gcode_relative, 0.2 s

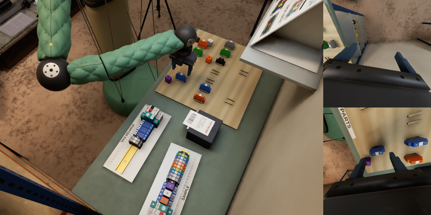R 616 -83 93, 0 0 -100, 95 31 0, 69. L 498 548 253, 0 0 -100, 0 100 0, 110. Base. Camera 1075 -625 953, -37 34 -86, 67 74 0

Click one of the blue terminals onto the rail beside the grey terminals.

T1 G91 G1 X1.1 Y-0.2 Z-13.3
T2 G91 G1 X0.0 Y0.4 Z-0.2
